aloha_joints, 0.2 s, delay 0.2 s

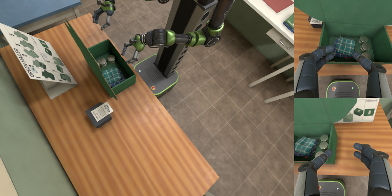R joints 27 -20 124 58 -89 47, 459 -252 207, 74 6 -67, 9 -100 0, 53, tips 0 -35 145, 12 35 147, -12 35 146. L joints -21 -22 127 33 -56 83, 456 53 212, 72 -5 -69, -7 -100 0, 46, tips 0 32 145, 12 -31 147, -12 -31 147. Torso joints 715. Base. Camera 728 479 934, -28 -19 -94, -79 60 12
[-0.364, -0.381, 2.212, 0.582, -0.983, 1.450, 0.37, 0.000, 0.032, 0.145, 0.012, -0.031, 0.147, -0.012, -0.031, 0.147, 0.478, -0.349, 2.163, 1.009, -1.562, 0.816, 0.42, 0.000, -0.035, 0.145, 0.012, 0.035, 0.147, -0.012, 0.035, 0.146, 0.715, 0.000, 0.000, 0.000]

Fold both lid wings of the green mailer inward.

[-0.150, -0.381, 2.197, 0.791, -1.094, 1.173, 0.37, 0.000, 0.033, 0.146, 0.012, -0.032, 0.147, -0.012, -0.031, 0.147, 0.524, -0.291, 2.110, 1.062, -1.618, 0.752, 0.38, 0.000, -0.031, 0.145, 0.012, 0.032, 0.147, -0.012, 0.032, 0.146, 0.715, 0.000, 0.000, 0.000]
